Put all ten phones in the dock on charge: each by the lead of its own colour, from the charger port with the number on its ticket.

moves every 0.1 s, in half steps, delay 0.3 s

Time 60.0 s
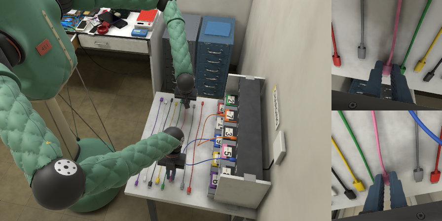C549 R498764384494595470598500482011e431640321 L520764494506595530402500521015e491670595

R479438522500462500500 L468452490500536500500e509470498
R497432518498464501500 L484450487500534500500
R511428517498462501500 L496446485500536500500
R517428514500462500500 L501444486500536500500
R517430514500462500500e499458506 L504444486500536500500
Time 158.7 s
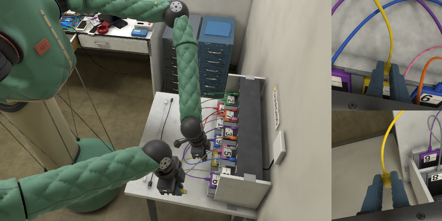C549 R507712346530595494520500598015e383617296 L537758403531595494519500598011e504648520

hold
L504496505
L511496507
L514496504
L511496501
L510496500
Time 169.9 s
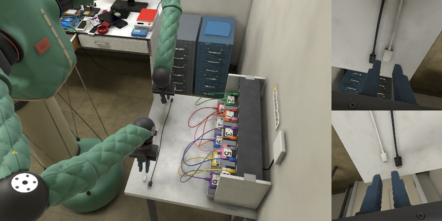C549 R471753385494595470598500481017e417635310 L493758497506595530402500520021e498644590

hold
hold
R498510501 L498512501
R498524501 L498526501
R498530501 L498530501
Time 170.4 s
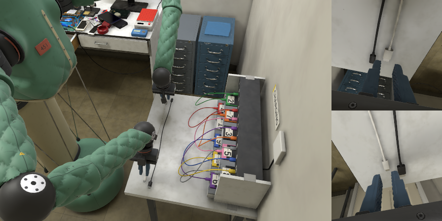C549 R471758385494595470598500480017e418638311 L493758497506595530402500520021e498644590

R500526503 L498526501
R497520503 L497520503
R498514501e503526503 L497516503
R498510501e494536499 L498510501
R498508501e494534499 L498508501
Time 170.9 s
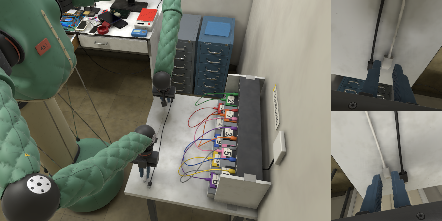C549 R471765385493595470598501481017e419642312 L493764497506595531402500520021e498649589

R498504501 L498506501
R498504501 L498506501
hold
hold
R500500503500500500483 L498500501500500500479
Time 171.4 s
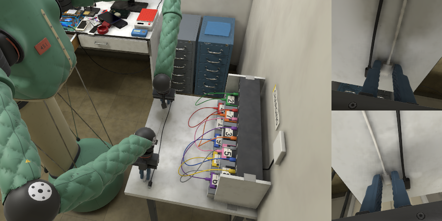C549 R471768385493595470598501480017e417648311 L493767497506595531402500520021e498650588

hold
hold
hold
hold
hold
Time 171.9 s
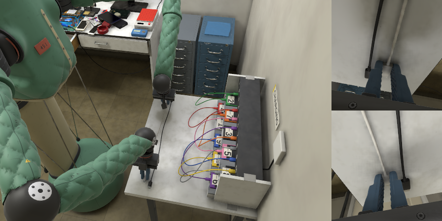C549 R471768385494595470598500480011e418648311 L493767497506595531402500519015e498650588

R498490504500498500500 L497492500500502500500
R499476508500496500500 L496478495500504500500
R502454514500494500500 L498456494500506500500
R505436522500490500500 L499436493500510500500e504462499
R510426531499484498500 L503428497498516501500e503450503
R520422540499474498500 L509432505500524500500
R530422548500466500500 L516436516500530500500
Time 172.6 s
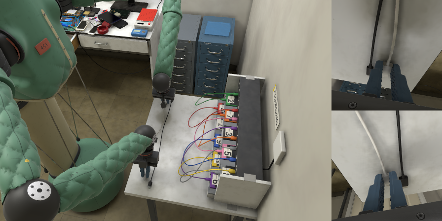C549 R471763387494595470599500483011e417646311 L493764496507595531402500522015e498648588

R535424554500464500500 L521440522500536500500
R535428554500464500500 L522444526500536500500
R537426557500462500500e545454538 L522444526500536500500
R539426556500462500500e545452538 L522444526500536500500e481454534
R539430556500464500500e539458535 L525444526500536500500
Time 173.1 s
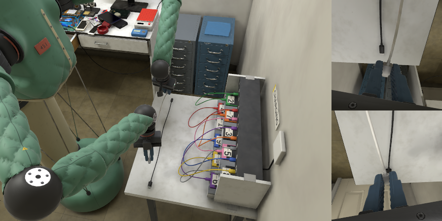C549 R478744397503595469600500507011e423635314 L496746497513595528410500544015e497634593

R543432558500464500500 L528442524500536500500
R547444560500464500500 L529450525500534500500
R554448565500462500500 L532452526500536500500
R559456565500462500500 L537454526500536500500
R562466565500464500500 L540460526500536500500
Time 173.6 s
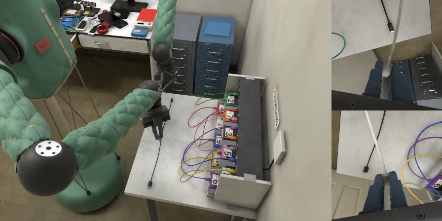C549 R489725412513595472591500541011e433622323 L503732504522595522430500572015e491621604

R564474564502464499500e546488555 L542462525502536499500
R569480565502462499500 L546462524500536497500
R570486562502462499500 L548468523499534498500
R568490563502464499500 L551472520500536500500
R570494562499464498500 L553478521500536500500e482512528
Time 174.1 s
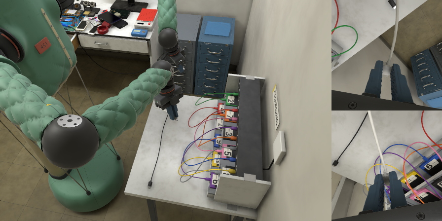C549 R508715431522595478569500572011e446616338 L516720511528595512461500592015e481614619

R570494562499462498500 L553482521500536500500e483524527
R568492563502462499500 L552486522500536500500e487520521
R568500563502464499500 L552484519500534497500
R569514558502466499500 L548486517500532497500
R557542544502474499500 L539490512500526500500
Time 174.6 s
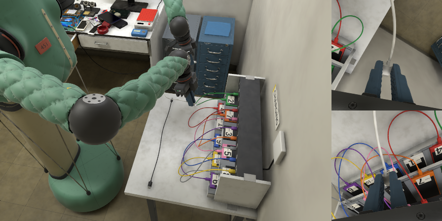C549 R525713446527595486544501590011e455616349 L529715517530595503490500599015e475615627

R542570525 L529490510500520500500
R527592511 L518490506502514499500
R516602500e521572535 L507494502
R509602495e517568533 L499496498500502500500
R511598494 L496496498
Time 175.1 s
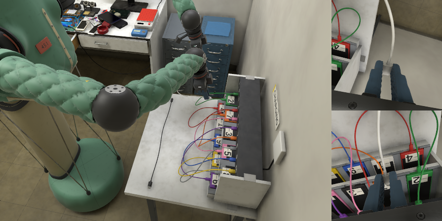C549 R542722460530595494520500598011e463624362 L541712522530595495516500599015e472616631

R508592494
R507576486
R504556476
R501534470
R498516473
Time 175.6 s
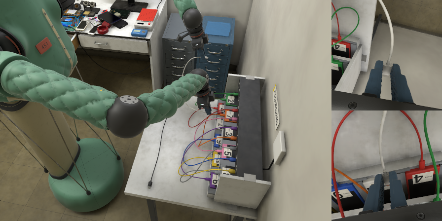C549 R547749460530595494520500598011e467640368 L542712522530595494520500598015e471616632

hold
hold
hold
hold
R497496500500498500500
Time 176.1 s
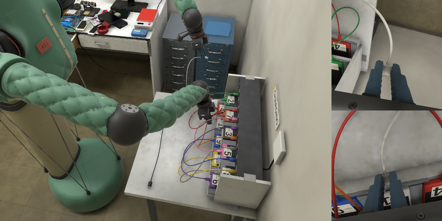C549 R547758454530595494520500598011e466645366 L542712522530595494520500598015e471616632

L497496497
L498496494
L495496494
hold
hold
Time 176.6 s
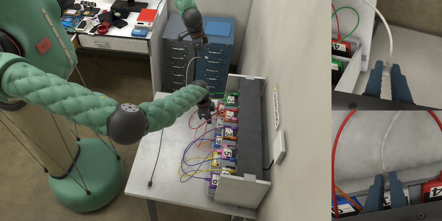C549 R547758455530595494519500598011e466645366 L542712522530595494520500598015e471616632

hold
R504498492 L499496498
R507498486
R510498487
R509496492
R510496497
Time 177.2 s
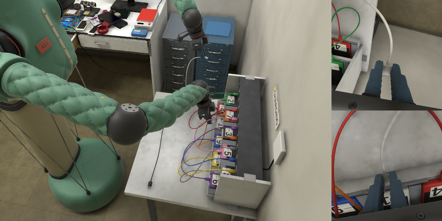C549 R548758454530595494519500598011e466645366 L542712522530595494520500598015e471616631

R510496497
R513496497
R516498494
R519498495
R519498495 L499498498
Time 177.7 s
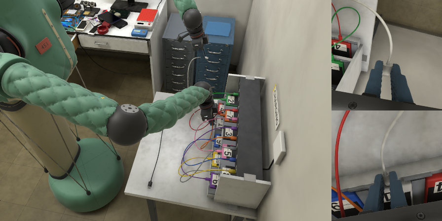C549 R551758452530595494519500598011e466645366 L542712521530595494520500598015e472616631

hold
hold
R507498496
R500498497
R496498498
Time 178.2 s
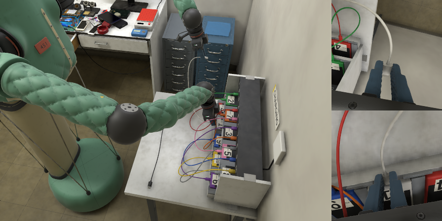C549 R552758452529596494519500598011e466646367 L542712521530595494520500598015e472616631

R493498498
R492496499
hold
hold
hold
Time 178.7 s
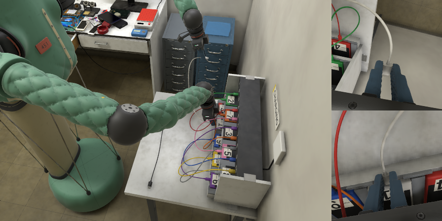C549 R552758452530595494519500598011e466646366 L543712522530595494519500598015e472616631

R494496499500500500510
hold
hold
hold
R494498499
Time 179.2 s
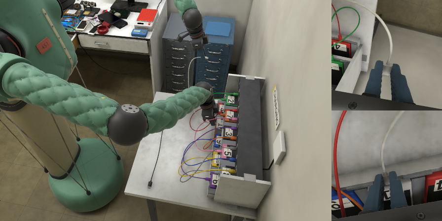C549 R552758452531595494519500598016e466646366 L542712522530595494520500598015e471616632

R481494503
R467486504
R461466506
R461446506
R467424504
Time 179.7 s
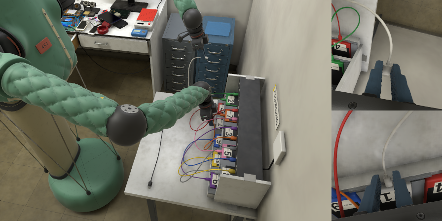C549 R548757453531595494519500598021e465645365 L542712522530595494520500598015e471616631

R471410503e497452490
R474404503e498446494 Le511504488
R476404502 L499498496
R476404499 L505496481
R473404496498502501500 L514494460
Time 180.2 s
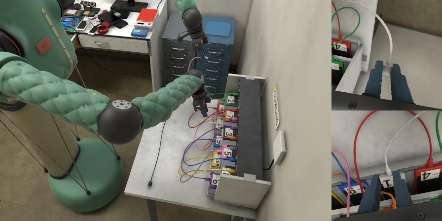C549 R540737455531595494519500598021e463631360 L542712522530595494520500598015e471616631

R469418484498506501500 L520494439e550492438
R463432468501514502500 L526496424e558492423
R463456458501524502500 L531494415e562500412
R463474453500532500500 L534494407e563504406
R465490451500534500500 L537496407e559504405
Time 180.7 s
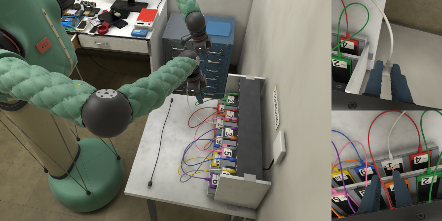C549 R534717453530595493522500597021e459620355 L546712512530595494520500598015e477615624

R465494448500536500500 L543498407e556508402
R465496448500534500500 L550512419e552518403
R465496448500534500500 L557526434
R469498453500532500500 L558534457
R471498459498530501500 L553536477
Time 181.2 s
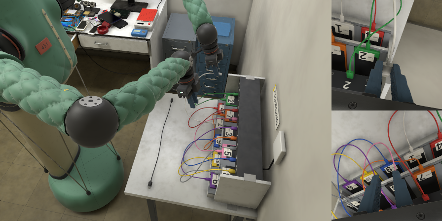C549 R525712441527595485550500587021e452615346 L557712488530595494519500598015e491613602

R476498468498524501500 L542530488
R480496475500518500500 L530522496
R486496486 L514510498
hold
R497498500
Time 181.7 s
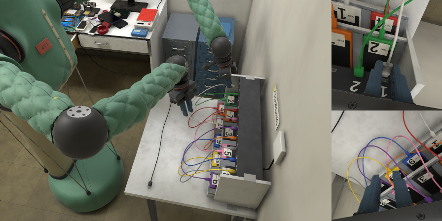C549 R518712430522595478570500571021e447615339 L571721479530595494520500598015e498620587

hold
hold
hold
R499498498
R497498497e508502509 L498496501
Re508502509
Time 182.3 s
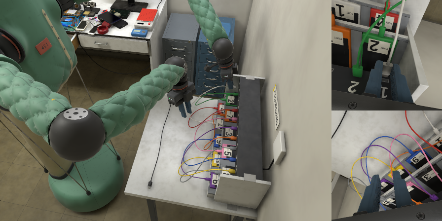C549 R517712429521595478572500569021e446615338 L572722479530595494520500598015e498621586

hold
hold
hold
L501498502
L506498501
L510496500
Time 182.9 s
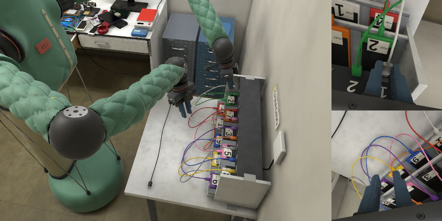C549 R517712428521595478572500569021e446614338 L572722480530595494520500598015e498621586

L509496498
L510496497
L510496497
L515496496
L517498496
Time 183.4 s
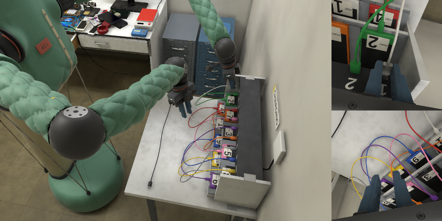C549 R517712428521595478572500569021e446614338 L575723480530595494520500598015e499621586

L520498496
L519498495
hold
L513498497
L509498498
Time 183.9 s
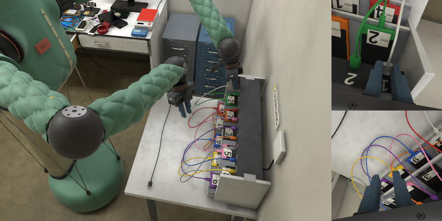C549 R517712428521595478572500569021e446614338 L577722479529596494520500598015e499623584

L502498499
R499498498 L497498500
L494498499
hold
L493498498
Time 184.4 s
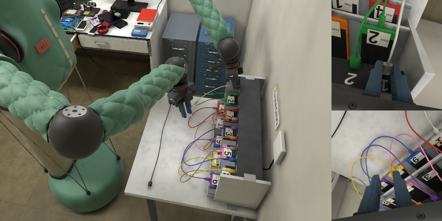C549 R517712428521595478572500569021e446614338 L577722479529595494520500598015e500623583

hold
hold
L494498499500500500510
L494498499501500502507
hold
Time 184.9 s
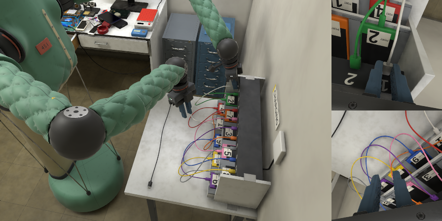C549 R517712428521595478572500569021e446614338 L577722479531595494519500598015e499622584

hold
R495498497500502500500 L496492498
R483500480500510500500 L494478499e504498486
R468502462500518500500 L490460500e501490494
R454506442500526500500 L474444503e497480503
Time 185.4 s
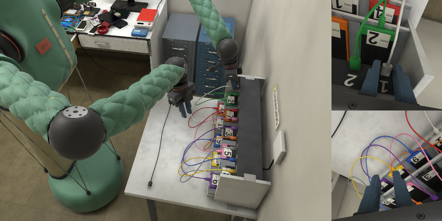C549 R517712428521595478572500569021e446614338 L577723479530595494519500598022e499622584

R445512431500532500500 L451444507
R440522425500536500500 L426458514500500500500
R439530426500536500500 L409480516500498500500
R439538426500538500500 L413492520500486500500
R441544432500538500500 L427500519500474500500e495494509
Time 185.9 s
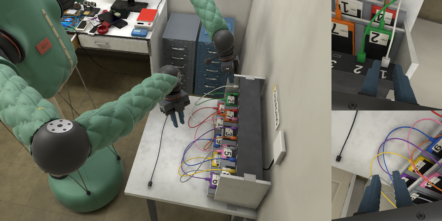C549 R507715415516595474585500552021e439615330 L570712481530595494519500598022e497616589

R444552432498538501500e466534468 L434502518500466500500
R448556437498536501500e471536475 L439502514501464502495
R447560440500538500500e469538472 L437506518500462503500
R447560443500538500500 L439504520500462500500
R448564444500538500500 L439506520500462500500
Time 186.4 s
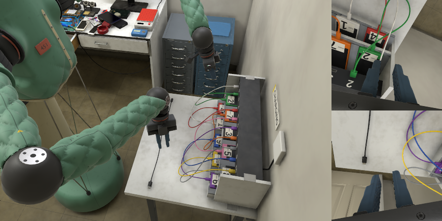C549 R491727397506595470598500520021e426622317 L549711486532595500500500600022e493612597

R451572447500536500500 L436510520500462500500
R463572458500528500500 L439510520500462500500
R477570472500518500500 L440516519501462502500
R490562485e511532507 L443522519500462503500
R499548493 L444526518500464500500e506520492
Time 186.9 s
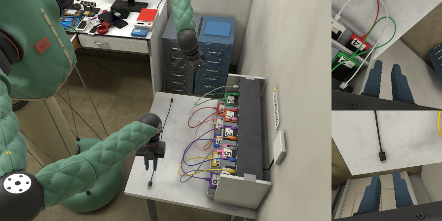C549 R478745382496595470599500486021e414633309 L533713491530595510465500594017e492611599

R500526500 L446530519500462500500e508518488
R498504501 L447532515500462500500
L447540515500462500500
L452544514500462500500
L459546513500462500500
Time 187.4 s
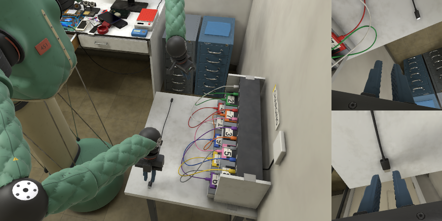C549 R476758378494595470598500481021e414640308 L518721495523595521433500574017e493616599

L461548512500462500500
L465550511500462500500
L466552510500462500500
L468554508500462500500e510544484
L472556507498464501500e509544482
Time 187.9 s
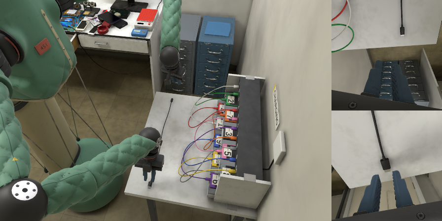C549 R476758378494595470598500481021e414640308 L507734498515595528411500546017e495626597

L480562507498474501500e509544482
L485566504500484500500e509546480
L493562504
L497548503
L498526501
